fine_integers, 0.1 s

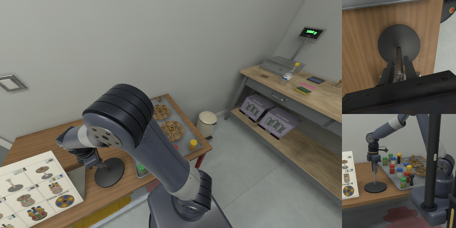R 372 332 131, 0 0 -100, -98 -19 0, 24. Base. Camera 13 118 708, 63 -32 -71, -45 -89 0
37185,33165,13135,24235,-19948,39,2421,0,0,0

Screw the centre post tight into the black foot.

37183,33160,13134,24255,-19913,44,3232,2,-1,0
